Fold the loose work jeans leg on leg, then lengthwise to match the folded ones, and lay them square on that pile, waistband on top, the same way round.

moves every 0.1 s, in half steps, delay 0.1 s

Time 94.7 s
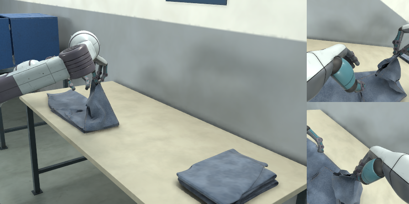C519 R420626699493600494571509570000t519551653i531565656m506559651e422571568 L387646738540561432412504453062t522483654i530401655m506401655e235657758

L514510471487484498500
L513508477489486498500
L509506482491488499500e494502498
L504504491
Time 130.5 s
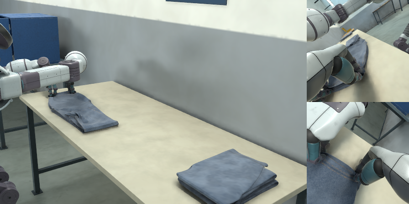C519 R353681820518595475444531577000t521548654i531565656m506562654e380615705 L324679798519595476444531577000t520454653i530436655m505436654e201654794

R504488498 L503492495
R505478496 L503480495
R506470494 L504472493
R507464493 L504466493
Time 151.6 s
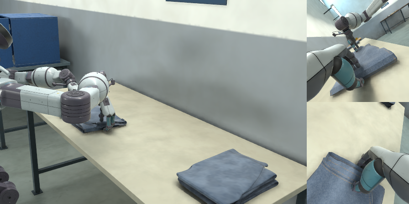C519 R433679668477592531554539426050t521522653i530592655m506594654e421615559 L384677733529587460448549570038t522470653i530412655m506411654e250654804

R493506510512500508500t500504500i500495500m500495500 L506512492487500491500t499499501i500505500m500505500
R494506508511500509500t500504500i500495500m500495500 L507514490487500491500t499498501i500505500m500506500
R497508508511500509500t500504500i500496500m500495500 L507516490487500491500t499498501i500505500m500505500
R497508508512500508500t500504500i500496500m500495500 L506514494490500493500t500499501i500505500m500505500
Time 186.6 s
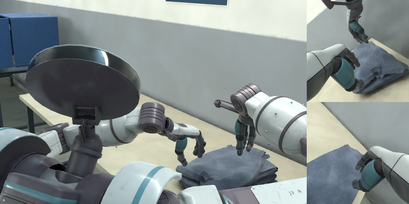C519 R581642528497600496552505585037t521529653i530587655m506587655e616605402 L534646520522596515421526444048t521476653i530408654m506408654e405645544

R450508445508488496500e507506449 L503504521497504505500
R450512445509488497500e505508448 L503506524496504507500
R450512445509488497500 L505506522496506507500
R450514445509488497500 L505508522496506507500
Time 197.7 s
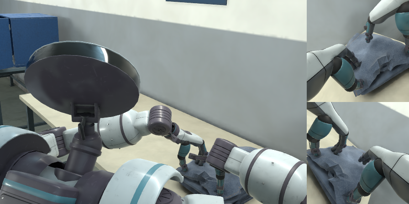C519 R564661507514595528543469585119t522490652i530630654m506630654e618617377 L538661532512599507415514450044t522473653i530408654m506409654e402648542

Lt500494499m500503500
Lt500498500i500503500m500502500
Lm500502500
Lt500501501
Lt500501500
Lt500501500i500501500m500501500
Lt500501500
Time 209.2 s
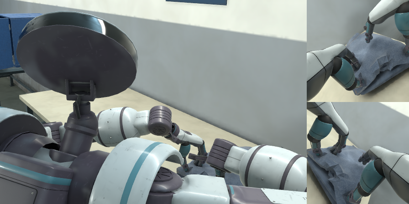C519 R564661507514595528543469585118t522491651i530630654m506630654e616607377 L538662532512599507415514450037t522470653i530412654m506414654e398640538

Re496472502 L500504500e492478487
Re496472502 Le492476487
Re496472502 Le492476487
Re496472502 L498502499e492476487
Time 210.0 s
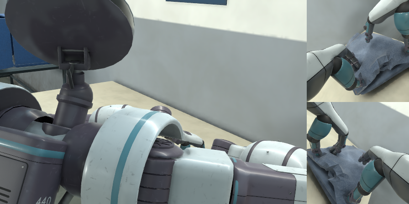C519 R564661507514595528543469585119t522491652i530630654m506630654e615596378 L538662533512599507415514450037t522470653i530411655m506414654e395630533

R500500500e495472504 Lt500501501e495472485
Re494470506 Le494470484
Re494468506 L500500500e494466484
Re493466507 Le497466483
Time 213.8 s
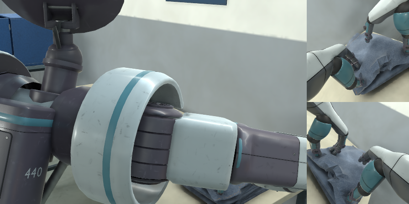C519 R564661507514595528543469585118t522491652i530630654m506630654e612581381 L538661533512599507415514450037t522470653i530411655m506414654e393615527

R499494497t500508502i500495501m500497500
R497488493503500499500t499510501i500492501m500494500
R496482492507500497500t499511501i500490501m500491501
R493480488507500497500t499510500i500490500m500490501
R492476487507500497500t500510500i500490500m500489500
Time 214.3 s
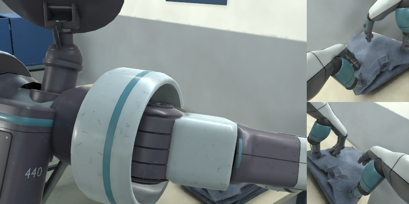C519 R564658507515594530542467584101t521501654i530621655m506624654e612581379 L538661533512599507415514450037t522470653i530411655m506414654e393615527

R490476486508500496500t500510500i500490500m500489500
R486482486508500496500t500511500i500490500m500489500
R486488486508500496500i500490500m500489500
R484496485511500495500t500501500i500491500m500489500
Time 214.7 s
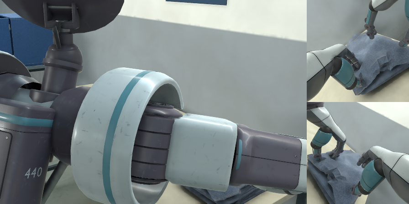C519 R562654504517592535541461582075t521513654i530607655m506610655e612581376 L538661533512599507415514450037t522470653i530411655m506414654e393615527

R480500482512502493500t500501500i500496500m500495500
R477502480514502493500t500497500i500500499m500500499
R475502479514502493500t500506499i500496499m500498499e497514505
R475504479513502494500t500499500i500499500m500498500e497516505
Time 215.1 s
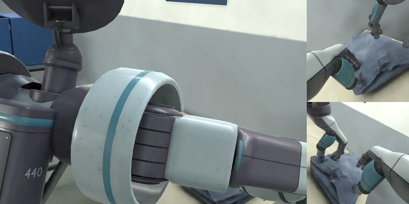C519 R558653501521588542540453578065t521516654i530600655m506601655e612584375 L538661533512599507415514450037t522470653i530411655m506414654e393615527

R474504481512502493500t500500499m500500501
R476508482512502493500t500499500m500499500
R479506484513500492500
R483506486512500493500
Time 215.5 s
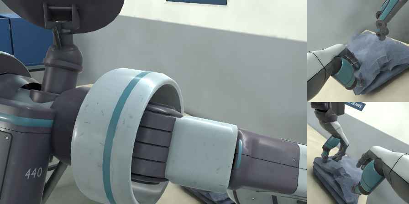C519 R553653497526583550539444573063t521516653i530599655m506600655e611588376 L538661533512599507415514450037t522470653i530411655m506414654e393616527

R488506490512502493500m500499500
R490510493511502495500
R492514494508502496500
R493518496508500496500
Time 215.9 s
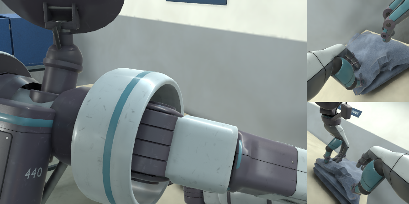C519 R550654495530577556537436568062t521517653i530599655m506599654e610593376 L538661533512599507415514450037t522470653i530411655m506414654e393616527

R492520497508500496500
R494520498508500496500
R496516499507500497500e495512511
R498514499504500498500
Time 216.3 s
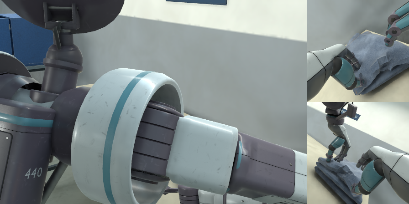C519 R549658494533573560535432564062t521517653i530599655m506599654e609597378 L538661533512599507415514450037t522470653i530411655m506414654e393616527

R498510499504500498500
R498508499
hold
hold
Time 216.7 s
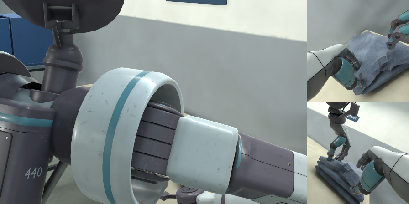C519 R548660494534571562534429562062t521517653i530599655m506599654e608599379 L538661533512599507415514450037t522470653i530411655m506414654e393615527

hold
R501502503
R498506506
R498510511
R497512512
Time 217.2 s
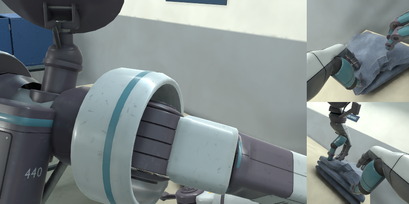C519 R548661495534571562534429562062t521517653i530599655m506599654e608599379 L538661533512599507415514450037t522470653i530411655m506414654e393615527

R498512513
R498512513
R501510513
R502508511
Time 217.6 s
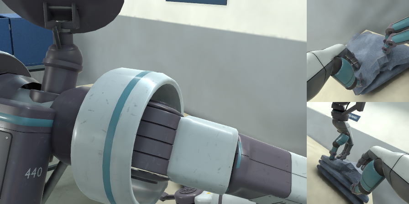C519 R548663498534571562534429562062t521517653i530599655m506599654e607601382 L538661533512599507415514450037t522470653i530411655m506414654e393615527

R505504511
R506502509
R508500510
R508498510e500494507
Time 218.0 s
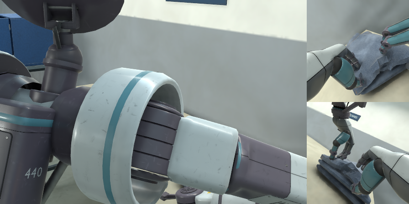C519 R549664500534571562534429562062t521517653i530599655m506599654e607602383 L538661533512599507415514450037t522470653i530411655m506414654e393615527

R509496508e501492506
R510496507e502492501
R511496505
R513494506
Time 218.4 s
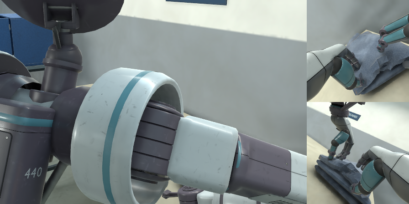C519 R551664501534571562534430562063t522516653i530599655m506599654e607600384 L538661533512599507415514450037t522470653i530411655m506414654e393615527

R513494506t499502500
R513494506t498503500
R514494504t498504500
R514494504
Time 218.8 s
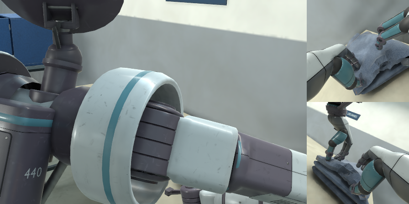C519 R553662502533571562534430563064t523515653i530599655m506599654e608599383 L538661532512599507415514450037t522470653i530411655m506414654e393615527

R509496504t499504499
R504496501
hold
R500498500t499500500
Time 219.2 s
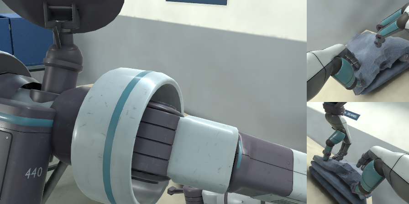C519 R554661502534571562534429562059t521519653i530599655m506599654e608598382 L538661533512599507415514450037t522470653i530411655m506414654e393615527

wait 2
R499502497t500503500i500497500m500497500
R499506494t500505500i500495500m500495500
R497508493i500495500
R499508494t500504500i500495500m500495500
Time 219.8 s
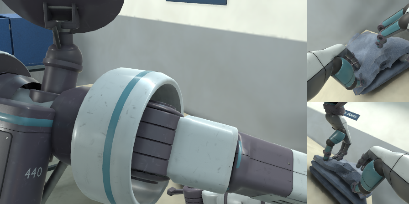C519 R554662502534571562534429562053t521522653i530595655m506595654e608598381 L538661533512599507415514450037t522470653i530411655m506414654e393615527

R499506494t500503500i500495500m500495500
R499506494t500503500i500495500
R497506493t500503500i500495500m500496500
R497508493t499503500i500495500m500496500
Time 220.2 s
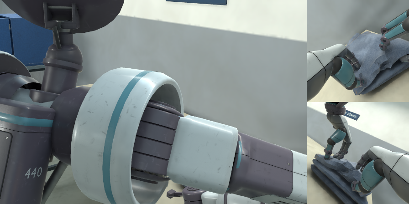C519 R554663501534571562534429562044t522525653i530589655m506590654e608599381 L538661533512599507415514450037t522470653i530411655m506414654e393615527

R497508493t499503500i500495500m500496500
R499508494t499503500i500495500m500496500
Rt499503500i500495500m500496500
Rt499502500i500495500m500496500
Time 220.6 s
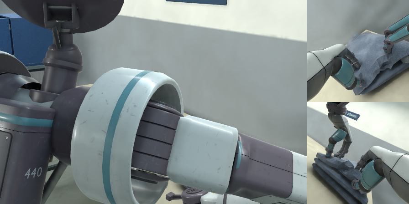C519 R553664499534571562534429562033t522530653i529583655m506584654e608600380 L538661533512599507415514450037t522470653i530411655m506414654e393615527

Rt499503500i500495500m500496500
Rt499503500i500494500m500496500
Rt499503500i500494500m500496500
Rt500504500i500494499m500495500
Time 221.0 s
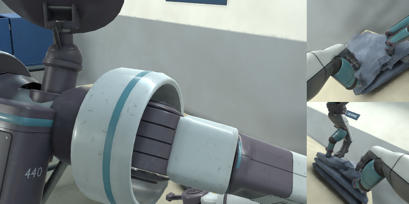C519 R553665499534571562534429562025t522533653i529577655m506579654e608600380 L538661533512599507415514450037t522470653i530411655m506414654e393615527

Rt500504500i500493499m500495500
Rt500504500i500494500m500495500
Rt499505500i500495500m500495500
Rt499505500i500494500m500495500
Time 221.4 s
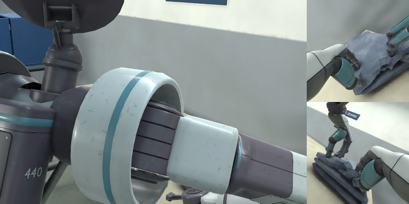C519 R553665499534571562534429562016t522536653i529571655m506574655e608600380 L538661533512599507415514450037t522470653i530412655m506414654e393615527

Rt499506500i500493499m500495500
Rt500506500i500492499m500494500
Rt500507499i500492498m500494499
Rt500503499i500497499m500493499
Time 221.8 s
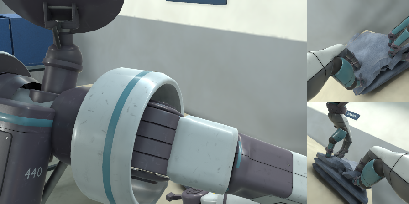C519 R553665499534571562534429562009t521539654i530567656m506569656e608600380 L538661533512599507415514450037t522470653i530412655m506414654e393615527

Rm500492499
hold
Rt500510498i500493498m500497498
Rt501516496i500489496m501496496
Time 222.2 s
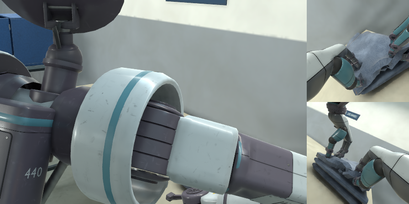C519 R553664499534571562534429562008t522537654i530567656m505565657e608600380 L538661533512599507415514450037t522470653i530412655m506414654e393615527

Rt501521495i499487496m501495496
Ri499487495
hold
Rt501519494m500492496
hold
R501500498
hold
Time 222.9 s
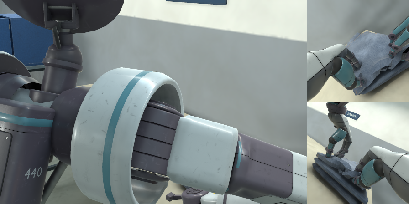C519 R553664499534571562534429562006t522540654i530566656m505567656e608600380 L538661533512599507415514450037t522470653i530412655m506414654e393615527

R501500496
R503500492
R504500491
R504500491
R504500491i499486495
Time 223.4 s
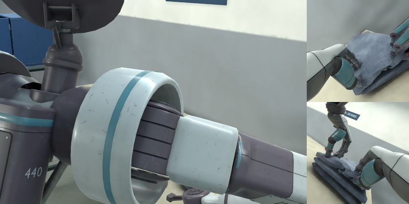C519 R554664498534571562534429562006t522540654i530566656m505567656e608599379 L538661533512599507415514450037t522470653i530412655m506414654e393615527

R504500491e501494498
R504500491
R504500491
R504500491
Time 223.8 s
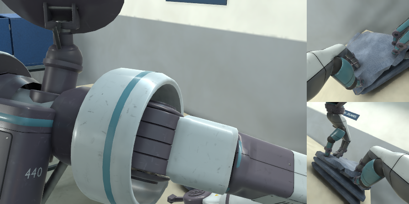C519 R554664497534571562533429562006t522540654i530566656m505567656e608598378 L538662533512599507415514450036t522470653i530413655m506414654e393616527

R502500489
R502500489
R504500491
hold
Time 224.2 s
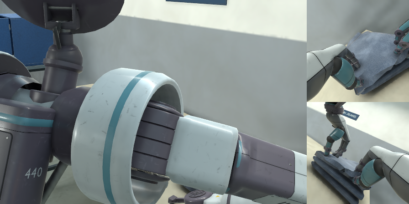C519 R555664495534571562533429562006t522540654i530566656m505567656e609598376 L538661533512599507415514450036t522470653i530413655m506414654e393616527

hold
hold
R501500496t501516495i500489496m501495497
R499500494t500502498i500505500m501509500
R499502494t499484500i500521501m501521500
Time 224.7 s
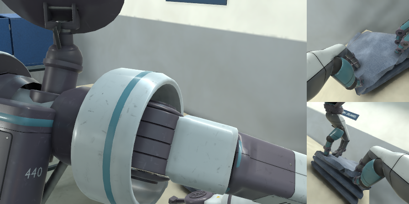C519 R555664495534571562533429562007t522540654i530567656m505568656e609598376 L538661533512599507415514450036t522470653i530413655m506414654e393616527

R497504493t499476499i499530499m500524499
R496502495t499475500i499526498m500517499
R496504495t500484499i500515498m500514499
R497500498t500496500i500505499m500508500
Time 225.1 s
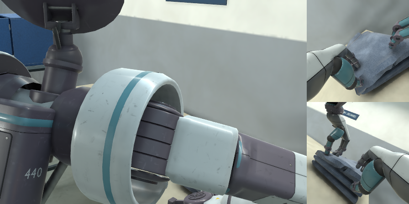C519 R554665494534571562534429562058t521517653i529597655m506593655e608598376 L538661532512599507415514450036t522470653i530413655m506414654e393616527

R497500498t500501500
R495496497
R495496497
R495496497t500501500
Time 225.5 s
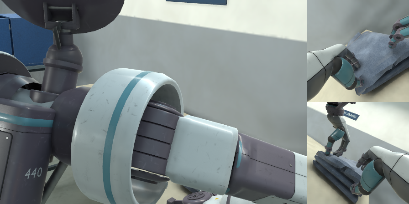C519 R553665493534571562534429562063t521516653i530599654m506599655e608598376 L538661533512599507415514450036t522470653i530413655m506414654e393616527

R496496495
R496494495
R494494494
R494494491
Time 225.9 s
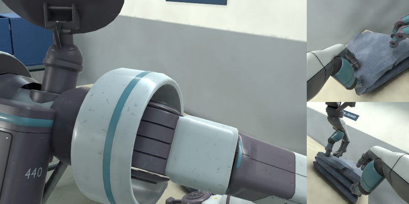C519 R553663492534571562534429562062t521517653i530599654m506599655e608598375 L538661533512599507415514450036t522470653i530413655m506414654e393616527

R494492491
R496488492
R494488494497500501500
R494486494496500502500e502488501
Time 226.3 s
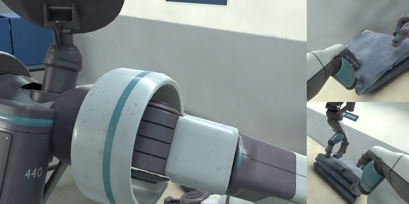C519 R551662490534571562534429562062t521517653i530599654m506599655e608598374 L538661533512599507415514450036t522470653i530413655m506414654e393616527

R493482496496500502500
R493480496496500502500
R495482497496500502500
R498486496
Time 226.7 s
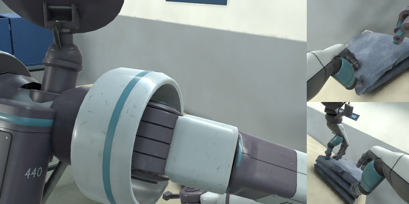C519 R550658489533573560535432564062t521517653i530599654m506599655e609596374 L538662533512599507415514450036t522470653i530413655m506414654e393615527

R498488496499500502500
hold
hold
hold
